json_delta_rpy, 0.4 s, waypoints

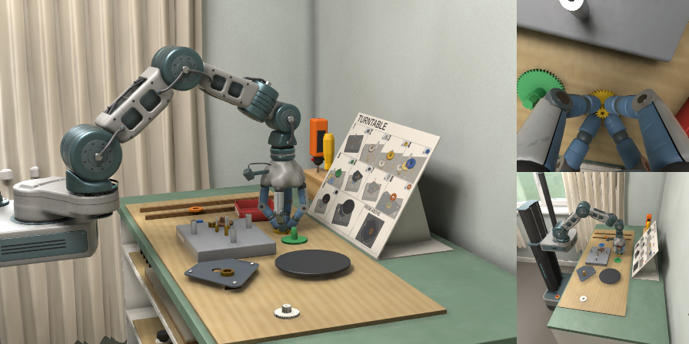R 614 -78 31, 0 0 -100, 54 84 0, 14, tips 0 -17 157, 16 0 157, 0 16 157, -16 0 157. Base. Camera -41 -1891 578, 30 93 -21, 95 -32 -2

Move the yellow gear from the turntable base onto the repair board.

{"arm": {"position": {"x": -0.2, "y": -0.1, "z": -1.0}, "rotation": {"roll": 0.0, "pitch": 0.0, "yaw": -0.7}, "grip": 0.19, "thumb": {"thumb_x": 0.0, "thumb_y": -6.9, "thumb_z": 0.8}, "index": {"index_x": 9.6, "index_y": 0.0, "index_z": 0.8}, "middle": {"middle_x": 0.0, "middle_y": 10.0, "middle_z": 0.8}, "ring": {"ring_x": -8.6, "ring_y": 0.0, "ring_z": 0.8}}, "base": {"forward": 0.2, "left": 0.0, "turn_left": 0.0}}
